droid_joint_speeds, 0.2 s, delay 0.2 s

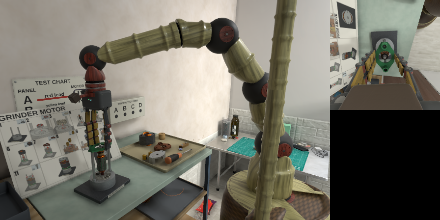R joints -54 19 11 75 0 75 125, 404 517 176, 0 -1 -100, -95 -32 1, 55. Torso joints 64. Camera -244 781 440, 74 -64 -22, -65 -76 0

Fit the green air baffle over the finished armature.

[-0.01, 0.01, 0.09, 0.09, 0.00, -0.19, 0.01, 0.62, 0.000]
